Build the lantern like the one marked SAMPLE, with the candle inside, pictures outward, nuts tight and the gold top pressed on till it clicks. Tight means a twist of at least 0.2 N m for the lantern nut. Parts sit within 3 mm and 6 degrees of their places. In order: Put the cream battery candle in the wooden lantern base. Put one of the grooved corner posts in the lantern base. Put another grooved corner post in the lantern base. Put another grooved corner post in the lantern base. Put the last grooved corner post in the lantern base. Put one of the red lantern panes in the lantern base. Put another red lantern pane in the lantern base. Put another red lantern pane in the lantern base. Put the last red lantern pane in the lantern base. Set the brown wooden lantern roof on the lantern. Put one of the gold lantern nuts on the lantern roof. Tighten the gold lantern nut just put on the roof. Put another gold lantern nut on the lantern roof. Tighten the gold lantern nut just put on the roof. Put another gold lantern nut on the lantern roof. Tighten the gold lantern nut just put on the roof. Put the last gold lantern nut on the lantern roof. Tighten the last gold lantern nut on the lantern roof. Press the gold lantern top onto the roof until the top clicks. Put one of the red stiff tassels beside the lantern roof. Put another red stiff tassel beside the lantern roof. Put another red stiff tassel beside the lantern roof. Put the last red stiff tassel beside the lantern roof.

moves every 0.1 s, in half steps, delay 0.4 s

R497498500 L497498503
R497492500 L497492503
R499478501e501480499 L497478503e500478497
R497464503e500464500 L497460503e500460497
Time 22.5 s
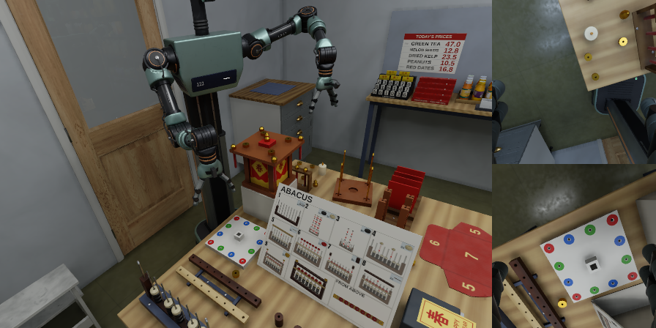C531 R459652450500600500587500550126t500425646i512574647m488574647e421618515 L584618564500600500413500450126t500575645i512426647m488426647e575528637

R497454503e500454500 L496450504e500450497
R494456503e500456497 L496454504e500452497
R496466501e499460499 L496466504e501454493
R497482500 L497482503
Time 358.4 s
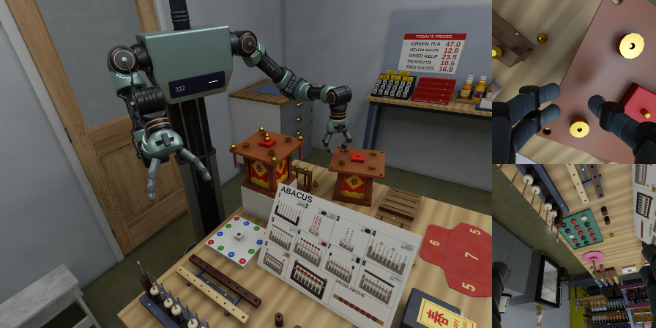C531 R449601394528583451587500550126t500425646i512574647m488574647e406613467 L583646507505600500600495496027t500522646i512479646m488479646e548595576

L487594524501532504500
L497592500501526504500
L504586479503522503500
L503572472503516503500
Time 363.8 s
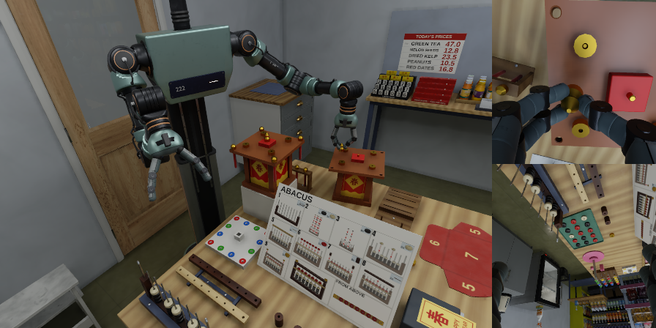C531 R449601394528582451587500550126t500425646i512574647m488574647e406613467 L598640505497600500591503458007t500511645i512487647m488488647e554591567

L503504500
hold
hold
hold
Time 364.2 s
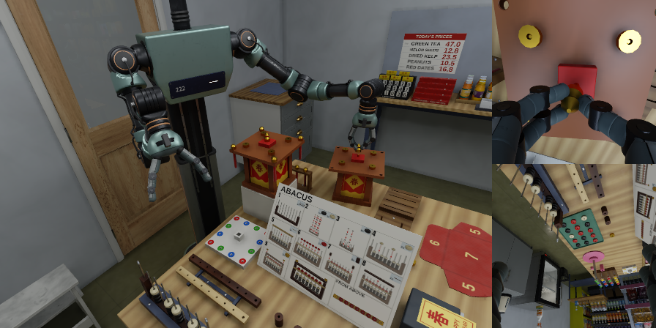C531 R449601394528583451587500550126t500425646i512574647m488574647e406613468 L608640499496600501591504459007t500511645i512487647m488488647e555591556

hold
L496498501
L494498503
hold
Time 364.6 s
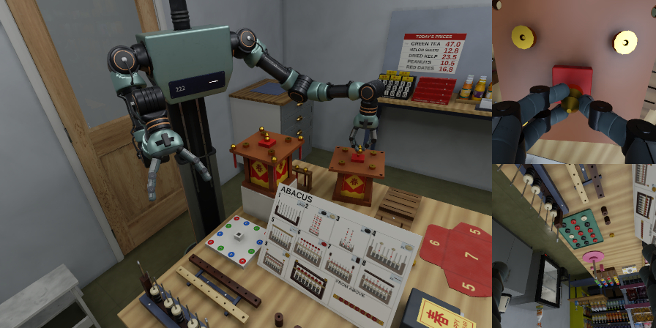C531 R449601394528583451587500550126t500425646i512574647m488574647e406613468 L609640499497600501591503459007t500511645i512487647m488488647e555591555

hold
hold
L497498500501500501500t500486494i500516493m500514494
L497502500504498504500t500477488i500523488m500521490
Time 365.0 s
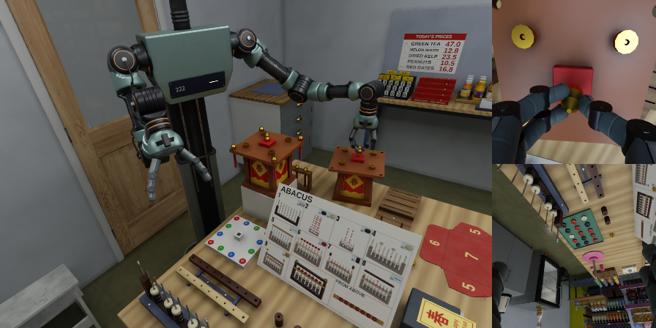C531 R449601394528583451587500550126t500425646i512574647m488574647e406613467 L608641499497600501591503459007t500511645i512487647m488488647e555591556

L496504499507498507500t500472484i500527485m500525487
L496506499
L497506500
L497506503t500474485i500528484m500526486
L497506503
